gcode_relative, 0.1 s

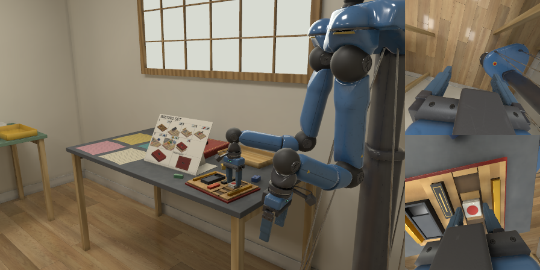R 451 -186 43, 0 0 -100, -76 66 1, 47. L 305 377 124, 14 -8 -99, -47 -88 1, 94. Base. Camera 371 1326 654, 14 -96 -25, -99 -14 -2

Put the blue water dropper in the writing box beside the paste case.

T1 G91 G1 X-5.5 Y-7.1 Z7.9 A-0.1 B-0.1 C0.7 S56.3
